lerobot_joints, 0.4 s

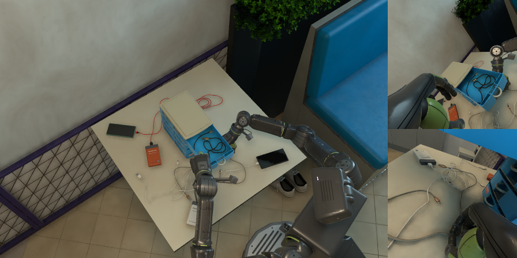R joints 55 28 -47 66 87 -76 -34, 545 -121 0, -27 16 -95, 49 87 1, 0, tips 18 38 106, 19 51 108, 7 44 66, -10 40 59, -21 40 53. L joints 112 52 -81 104 98 -61 15, 501 127 348, 19 -18 -97, -70 66 -26, 44, tips 15 -17 124, 23 -76 125, 6 -76 125, -10 -41 66, -21 -39 60. Torso joints 307. Base. Camera 83 658 1812, 33 -38 -86, -78 -63 -2
{"right_j1.pos": 54.5, "right_j2.pos": 27.7, "right_j3.pos": -47.0, "right_j4.pos": 65.7, "right_j5.pos": 87.3, "right_j6.pos": -75.6, "right_j7.pos": -33.6, "right_grip.pos": 0, "right_thumb_x.pos": 17.7, "right_thumb_y.pos": 37.9, "right_thumb_z.pos": 106.3, "right_index_x.pos": 19.2, "right_index_y.pos": 50.6, "right_index_z.pos": 108.1, "right_middle_x.pos": 6.6, "right_middle_y.pos": 43.7, "right_middle_z.pos": 66.0, "right_ring_x.pos": -9.6, "right_ring_y.pos": 40.0, "right_ring_z.pos": 59.0, "right_little_x.pos": -21.0, "right_little_y.pos": 40.0, "right_little_z.pos": 53.3, "left_j1.pos": 111.6, "left_j2.pos": 51.9, "left_j3.pos": -80.7, "left_j4.pos": 103.9, "left_j5.pos": 97.8, "left_j6.pos": -60.9, "left_j7.pos": 14.6, "left_grip.pos": 46, "left_thumb_x.pos": 15.4, "left_thumb_y.pos": -17.1, "left_thumb_z.pos": 124.0, "left_index_x.pos": 23.4, "left_index_y.pos": -75.9, "left_index_z.pos": 125.1, "left_middle_x.pos": 6.4, "left_middle_y.pos": -76.3, "left_middle_z.pos": 125.2, "left_ring_x.pos": -9.6, "left_ring_y.pos": -40.6, "left_ring_z.pos": 66.3, "left_little_x.pos": -21.3, "left_little_y.pos": -38.9, "left_little_z.pos": 60.0, "t1.pos": 307.4, "forward.pos": 0.0, "left.pos": 0.0, "turn_left.pos": 0.0}

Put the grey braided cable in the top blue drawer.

{"right_j1.pos": 56.7, "right_j2.pos": 28.8, "right_j3.pos": -47.7, "right_j4.pos": 67.5, "right_j5.pos": 88.6, "right_j6.pos": -76.7, "right_j7.pos": -31.4, "right_grip.pos": 0, "right_thumb_x.pos": 17.7, "right_thumb_y.pos": 42.0, "right_thumb_z.pos": 104.3, "right_index_x.pos": 20.2, "right_index_y.pos": 46.1, "right_index_z.pos": 105.1, "right_middle_x.pos": 6.6, "right_middle_y.pos": 44.8, "right_middle_z.pos": 63.7, "right_ring_x.pos": -10.5, "right_ring_y.pos": 42.4, "right_ring_z.pos": 57.0, "right_little_x.pos": -20.8, "right_little_y.pos": 40.6, "right_little_z.pos": 51.9, "left_j1.pos": 111.6, "left_j2.pos": 51.9, "left_j3.pos": -80.7, "left_j4.pos": 103.9, "left_j5.pos": 97.8, "left_j6.pos": -61.0, "left_j7.pos": 14.6, "left_grip.pos": 46, "left_thumb_x.pos": 15.3, "left_thumb_y.pos": -17.3, "left_thumb_z.pos": 124.0, "left_index_x.pos": 23.8, "left_index_y.pos": -76.2, "left_index_z.pos": 124.7, "left_middle_x.pos": 6.4, "left_middle_y.pos": -76.9, "left_middle_z.pos": 125.3, "left_ring_x.pos": -9.7, "left_ring_y.pos": -40.7, "left_ring_z.pos": 66.0, "left_little_x.pos": -21.0, "left_little_y.pos": -39.0, "left_little_z.pos": 59.1, "t1.pos": 307.4, "forward.pos": -0.1, "left.pos": 0.2, "turn_left.pos": 0.0}
